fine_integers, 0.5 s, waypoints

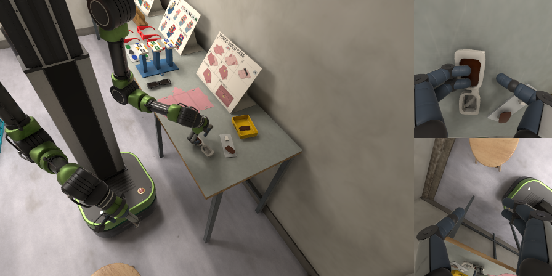R 572 -51 99, 6 9 -99, -82 -56 -10, 67, tips 0 -43 145, 12 42 146, -12 41 146. L 358 436 14, -1 10 -99, -7 99 10, 39, tips 0 30 130, 12 -27 126, -12 -26 126. Base. Camera 961 -67 949, -48 43 -76, 59 80 8
57248,-5059,9865,-26851,14127,-155,6724,0,-4266,14495,1151,4193,14603,-1152,4142,14629,35821,43560,1427,1094,-31259,-1617,3939,0,3016,12962,1152,-2652,12602,-1151,-2613,12594,0,0,0

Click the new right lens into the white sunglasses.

57411,-4798,9815,-26885,14147,-159,6786,0,-4372,14487,1151,4228,14605,-1151,4238,14625,35693,43564,2136,1133,-31118,-1798,4687,0,3059,13004,1152,-3287,13548,-1151,-3453,13624,8,23,7
